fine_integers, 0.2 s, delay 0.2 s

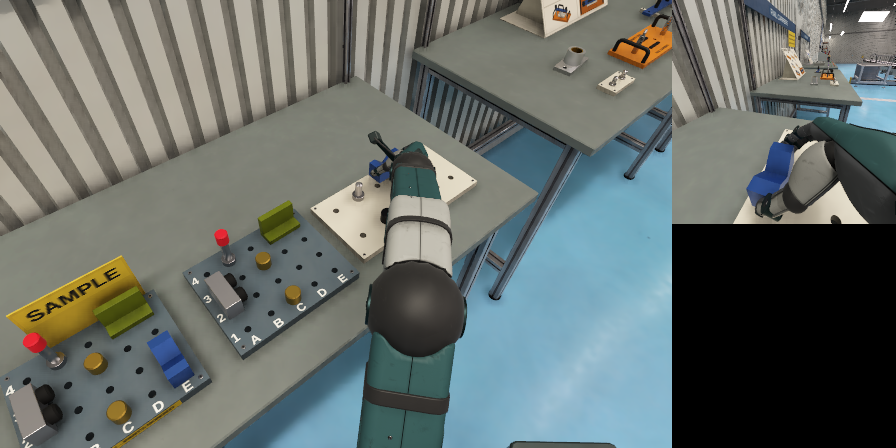R -9 -752 77, 43 -51 -74, -76 -65 0, 74, tips 14 2 125, 24 91 126, 7 92 125. Base. Camera 105 -15 733, 1 -65 -76, -100 -2 1
-946,-75201,7739,24313,-11307,9382,7417,1437,241,12455,2351,9143,12563,659,9174,12524,0,0,0

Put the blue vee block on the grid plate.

-985,-75184,12552,24316,-11292,9394,5923,1623,2996,12272,2271,7843,12579,649,7817,12355,36,0,0
